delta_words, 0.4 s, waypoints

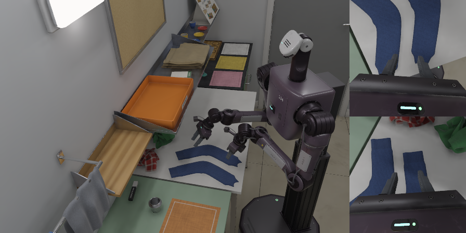R 17 1207 1369, -57 82 -7, -19 -5 98, 47. L 211 1213 1251, -28 94 21, 67 4 74, 46. Base. Camera 1324, -5 59 80, 100 8 0

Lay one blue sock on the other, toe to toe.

R left 3 down 12 away 5 tipnear 3 cw 3 tipright 2 L right 12 down 11 away 12 tipaway 1 ccw 1 tipright 1 B500500500
